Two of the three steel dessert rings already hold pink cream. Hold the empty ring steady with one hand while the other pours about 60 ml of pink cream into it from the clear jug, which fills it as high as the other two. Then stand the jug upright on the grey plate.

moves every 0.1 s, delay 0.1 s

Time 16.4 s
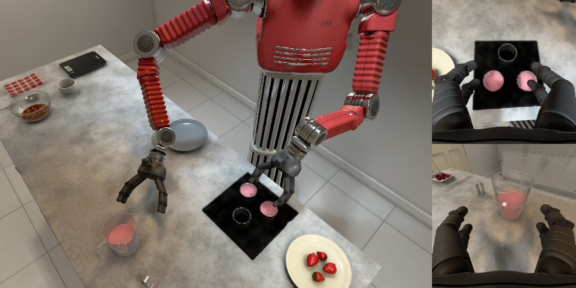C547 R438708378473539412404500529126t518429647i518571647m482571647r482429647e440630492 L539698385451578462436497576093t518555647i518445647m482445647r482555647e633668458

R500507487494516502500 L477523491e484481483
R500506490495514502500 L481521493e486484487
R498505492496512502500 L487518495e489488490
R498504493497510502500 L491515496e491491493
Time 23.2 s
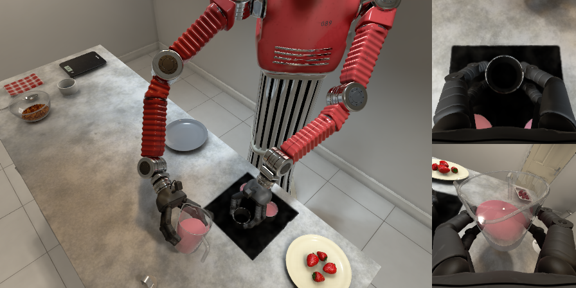C547 R481702352555532423432464436087t518449647i518552647m482549647r482452647e459630460 L523722375456581461434500575048t519532646i518468647m482469646r482533646e609650447

R521499500494484507500
R522500501493486507500
R525501502493487508500
R528502503493490508500
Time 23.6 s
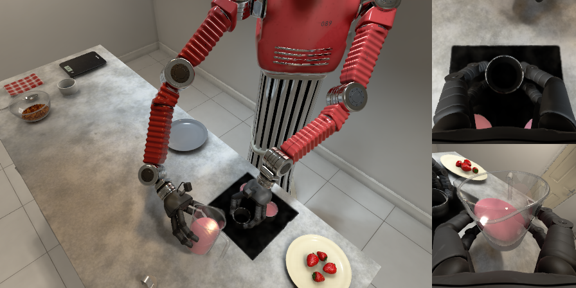C547 R490703352568532434452451427087t518449647i518552647m482549647r482452647e468633454 L523722375456581461434500575048t519532646i518468647m482469646r482533646e609650447

R529503504492493506500
R527505508494496504500
R522505510496499503500
R517504510
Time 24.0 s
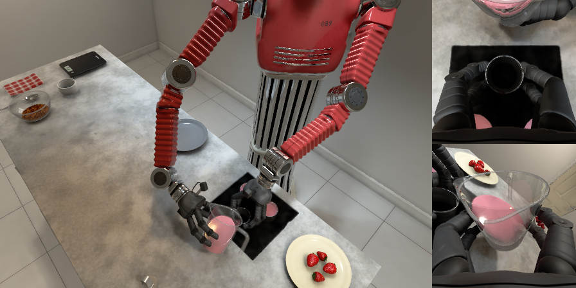C547 R502705354571532438464441428087t518449647i518552647m482548647r482452647e469633453 L523722375456581461434500575048t519532646i518468647m482469646r482533646e609650447

R512504509
R506501506
R502498502500499500500
hold
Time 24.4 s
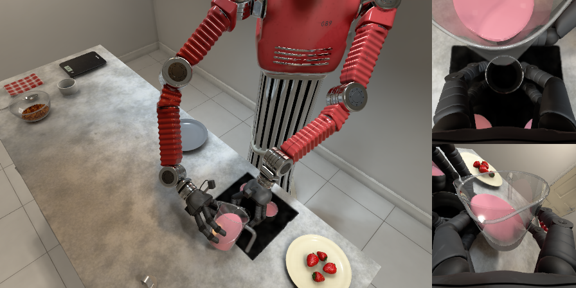C547 R506707357571532437464440429087t518449647i518552647m482548647r482452647e466633455 L523722375456581461434500575048t519532646i518468647m482469646r482533646e609650447

hold
R501497502498501502500
R502496504497501504500
R502495504496501504500
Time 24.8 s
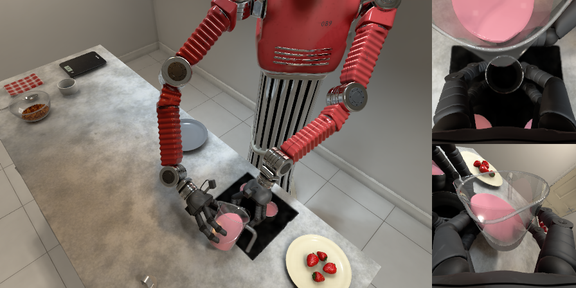C547 R507707357570532436465438430087t518449647i518552647m482548647r482452647e466633455 L523722375456581461434500575048t519532646i518468647m482469646r482533646e609650447

R502494504495500504500
R503495504494500504500e494496505
R503494504494500505500
R502494504495500505500
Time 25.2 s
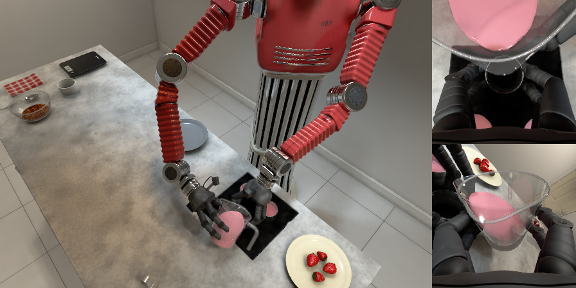C547 R508706358568532434469431435087t518449647i518552647m482548647r482452647e463631457 L523722375456581461434500575048t519532646i518468647m482469646r482533646e609650447

R501494503495500504500
R501495503495500503500
R500495502496500503500
R501495502496500503500
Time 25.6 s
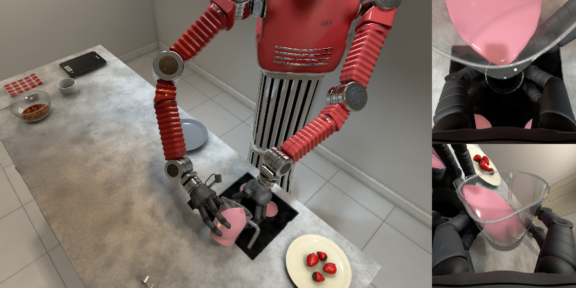C547 R508704359566531431473425440087t518449647i518552647m482548647r482452647e460631460 L523722375456581461434500575048t519532646i518468647m482469646r482533646e609650447

R501495501497500502500
R501497501497500502500
R500496501497500502500t500520498i500471497m500472496r500529496
R500496502498500502500
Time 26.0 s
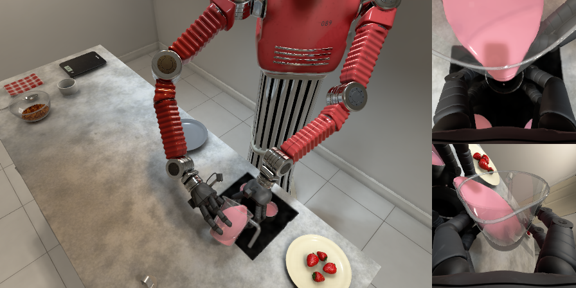C547 R509703359565530430476421444087t518449647i518552647m482548647r482452647e459631461 L523722375456581461434500575048t519532646i518468647m482469646r482533646e609650447

R499496501498500502500
R500497501498500501500
R501497501498500501500
hold
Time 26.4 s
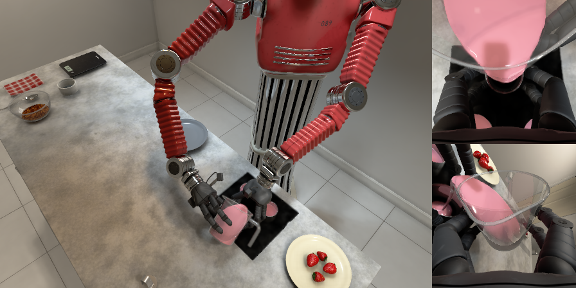C547 R508703359564530429478419446087t518449646i518551647m482548647r482452647e458631462 L523722375456581461434500575048t519532646i518468647m482469646r482533646e609650447

hold
hold
hold
hold
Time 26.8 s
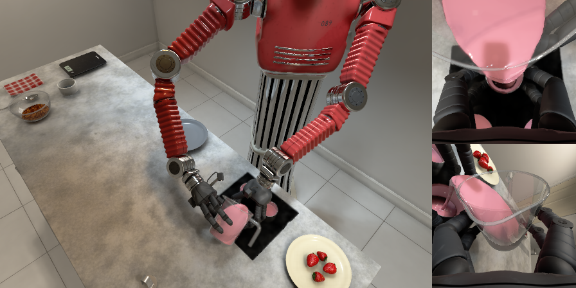C547 R509703359564530429479418446087t518449646i518551647m482548647r482452647e458631462 L523722375456581461434500575048t519532646i518468647m482469646r482533646e609650447

hold
hold
hold
hold
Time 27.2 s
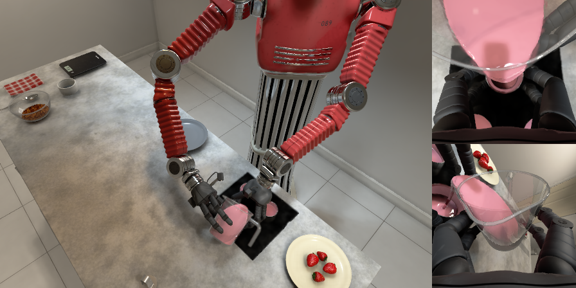C547 R509703359564530429479418446087t518449646i518551647m482548647r482452647e458631462 L523722375456581461434500575048t519532646i518468647m482469646r482533646e609650447

hold
hold
hold
hold
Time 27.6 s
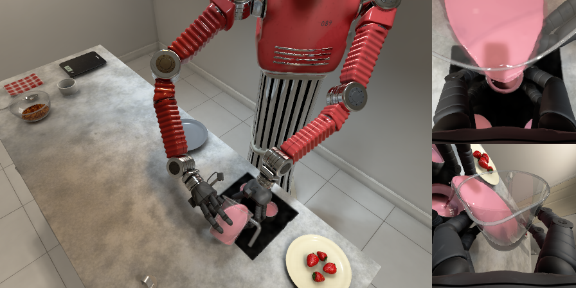C547 R509703359564530429479418446087t518449646i518551647m482548647r482452647e458631462 L523722375456581461434500575048t519532646i518468647m482469646r482533646e609650447

hold
hold
hold
hold
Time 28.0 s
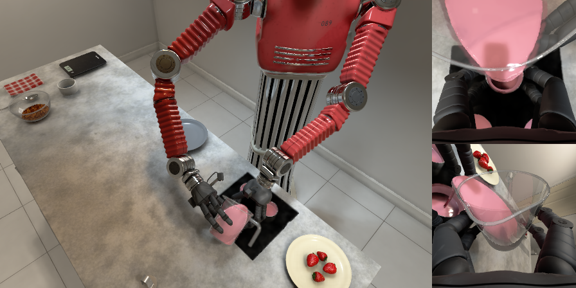C547 R509703359564530429479418446087t518449646i518551647m482548647r482452647e458631462 L523722375456581461434500575048t519532646i518468647m482469646r482533646e609650447

hold
hold
hold
hold
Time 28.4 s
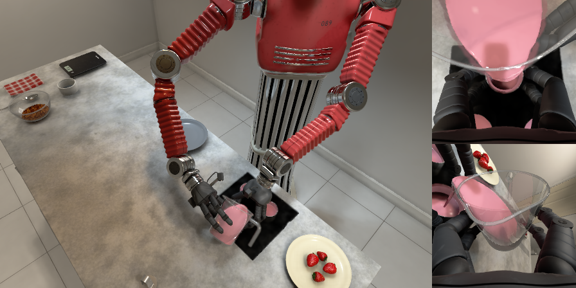C547 R509703359564530429479418446087t518449646i518551647m482548647r482452647e458631462 L523722375456581461434500575048t519532646i518468647m482469646r482533646e609650447

hold
hold
hold
hold
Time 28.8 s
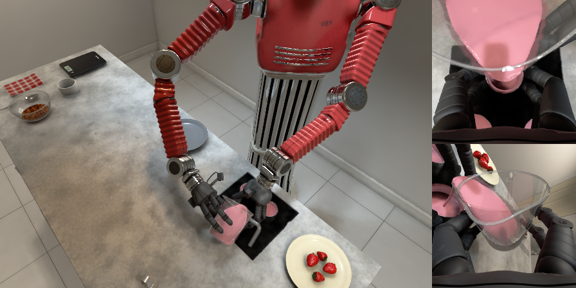C547 R509703359564530429479418446087t518449646i518551647m482548647r482452647e458631462 L523722375456581461434500575048t519532646i518468647m482469646r482533646e609650447

hold
hold
hold
hold
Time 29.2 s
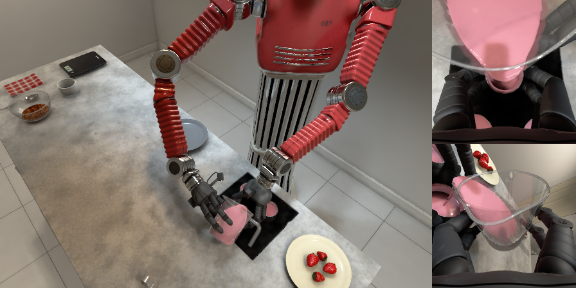C547 R509703359564530429479418446087t518449646i518551647m482548647r482452647e458631462 L523722375456581461434500575048t519532646i518468647m482469646r482533646e609650447

hold
hold
hold
hold
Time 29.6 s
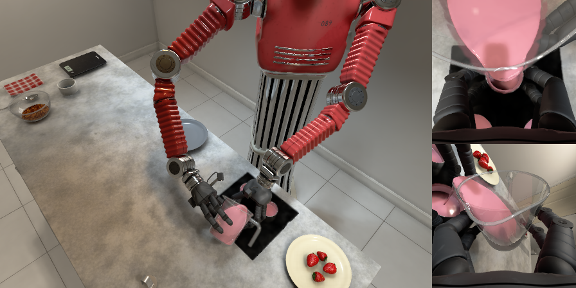C547 R509703359564530429479418446087t518449646i518551647m482548647r482452647e458631462 L523722375456581461434500575048t519532646i518468647m482469646r482533646e609650447

hold
hold
hold
hold
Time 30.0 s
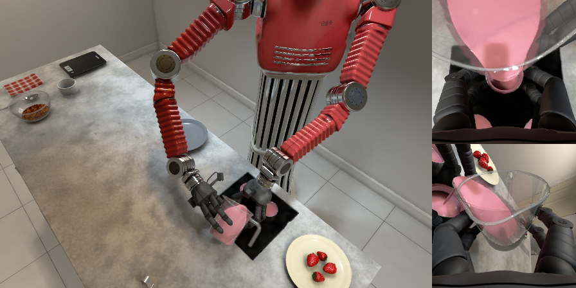C547 R509703359564530429479418446087t518449646i518551647m482548647r482452647e458631462 L523722375456581461434500575048t519532646i518468647m482469646r482533646e609650447

hold
hold
hold
hold
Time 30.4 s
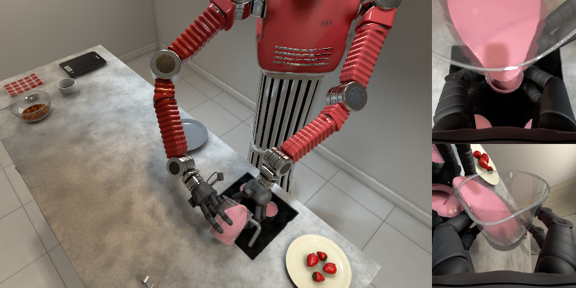C547 R509703359564530429479418446087t518449646i518551647m482548647r482452647e458631462 L523722374456581461434500575048t519532646i518468647m482469646r482533646e609650447

hold
hold
hold
hold
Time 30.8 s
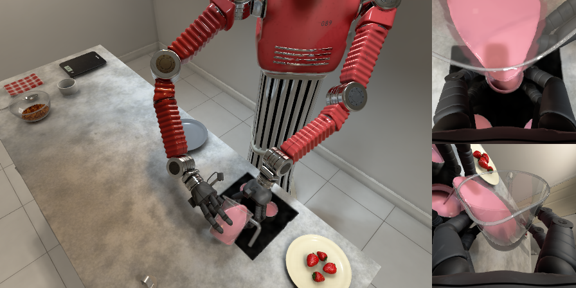C547 R509703359564530429479418446087t518449646i518551647m482548647r482452647e458631462 L522722374456581461434500575048t519532646i518468647m482469646r482533646e609650447

hold
hold
hold
hold
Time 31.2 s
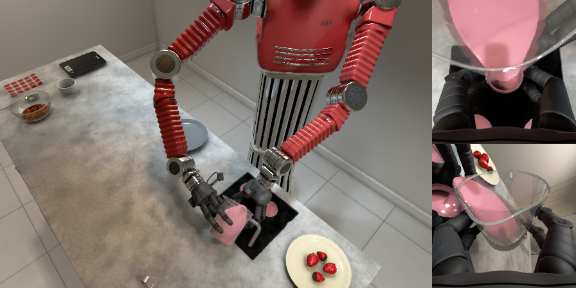C547 R509703359564530429479418446087t518449646i518551647m482548647r482452647e458631462 L523722375456581461434500575048t519532646i518468647m482469646r482533646e609650447

hold
hold
hold
hold
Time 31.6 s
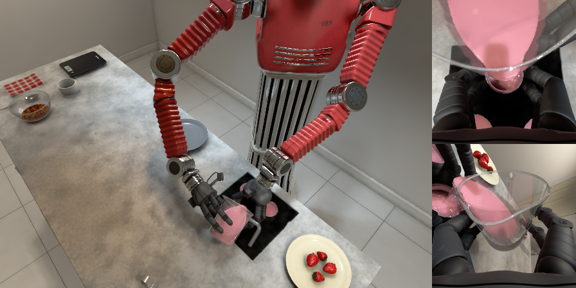C547 R509703359564530429479418446087t518449646i518551647m482548647r482452647e458631462 L523722375456581461434500575048t519532646i518468647m482469646r482533646e609650447

hold
hold
hold
hold
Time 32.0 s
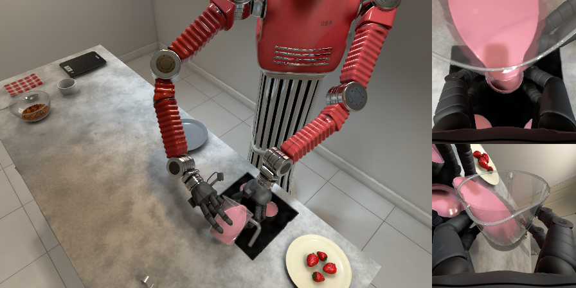C547 R509703359564530429479418446087t518449646i518551647m482548647r482452647e458631462 L523722375456581461434500575048t519532646i518468647m482469646r482533646e609650447

R499499501502500498500
R499501501505500496500
R499503500507500494500
R499504499509500493500
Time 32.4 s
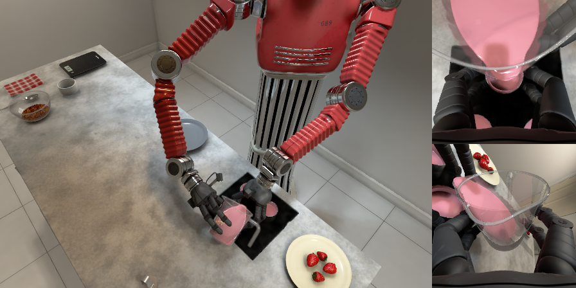C547 R508704359565531430475422442087t518449646i518551647m482548647r482452647e459631461 L523722375456581461434500575048t519532646i518468647m482469646r482533646e609650447

R497505497510500492500
R496506495511500490500
R496506495512500490500
R496505496512500491500
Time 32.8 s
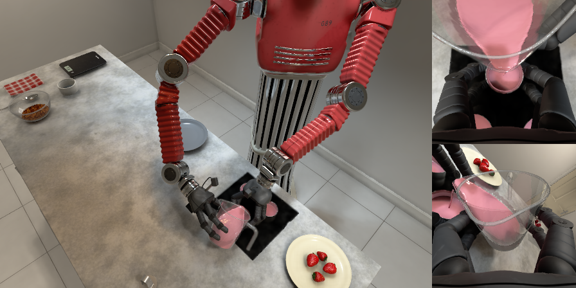C547 R507707357569532436466436431087t518449646i518551647m482548647r482452647e464631457 L523722375456581461434500575048t519532646i518468647m482469646r482533646e609650447

R497503497510500492500
R498502498509500493500
R499501499507500494500
R499500500505501496500
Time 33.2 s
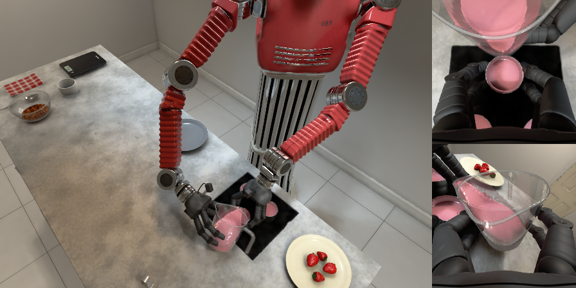C547 R506709356573534441460451422087t518449646i518551647m482548647r482452647e470633452 L523722375456581461434500575048t519532646i518468646m482469646r482533646e609650447

R499500501
R499498501500500499500
R500498501
hold
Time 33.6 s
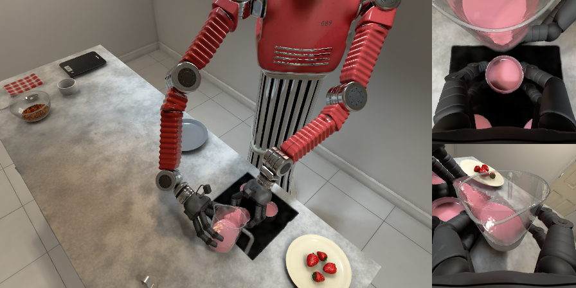C547 R506709356574533442458455421087t518449646i518551647m482548647r482452647e473635451 L522722375456581461434500575048t519532646i518468646m482469646r482533646e609650447

hold
hold
hold
hold
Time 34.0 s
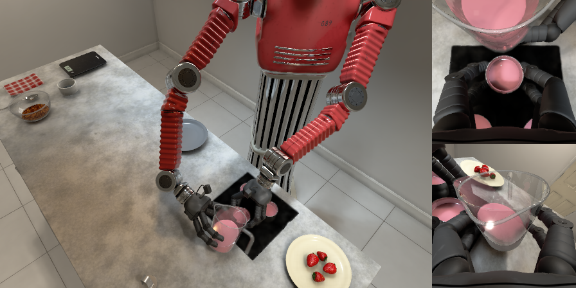C547 R506709356574533442458455421087t518449646i518551647m482548647r482452647e473635451 L523722375456581461434500575048t519532646i518468646m482469646r482533646e609650447

hold
hold
hold
hold
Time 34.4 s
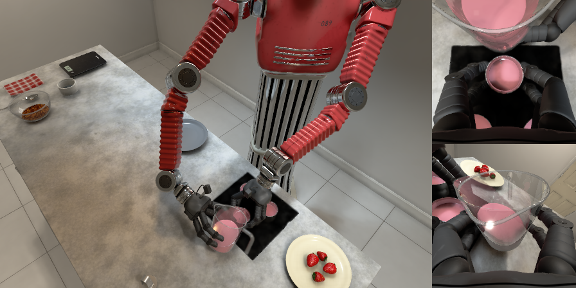C547 R506709356574533442458455421087t518449646i518551647m482548647r482452647e473635451 L523722375456581461434500575048t519532646i518468646m482469646r482533646e609650447

hold
hold
hold
R495494505502500498500 L501498501t500493499i500512498m500512498r500487498
